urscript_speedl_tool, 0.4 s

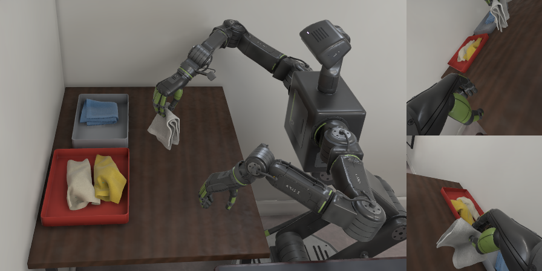R -73 946 1528, -16 98 -10, -78 -19 -60, 5, tips 14 41 122, 21 60 126, 4 62 126, -13 56 122, -28 56 109. L 103 1005 1139, 0 100 1, 92 0 -39, 39, tips 15 -20 125, 21 -74 125, 4 -74 125, -13 -75 122, -28 -77 109. Base. Camera 1935, 3 56 83, 100 -6 0

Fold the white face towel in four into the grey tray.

speedl(in_tool([-0.131, 0.054, 0.009, -0.12, -0.06, 0.31]), a=5) # right
rq_move(255) # right
set_thumb([0.000, 0.000, 0.000]) # right
set_index([0.000, 0.000, 0.000]) # right
set_middle([0.000, 0.000, 0.000]) # right
set_ring([0.000, 0.000, 0.000]) # right
set_little([0.000, 0.000, 0.000]) # right
speedl(in_tool([0.000, 0.000, 0.000, 0.00, 0.00, 0.00]), a=5) # left
rq_move(150) # left
set_thumb([0.000, 0.000, 0.000]) # left
set_index([0.000, 0.000, 0.000]) # left
set_middle([0.000, 0.000, 0.000]) # left
set_ring([0.000, 0.000, 0.000]) # left
set_little([0.000, 0.000, 0.000]) # left
set_base([0.000, 0.000, 0.000])
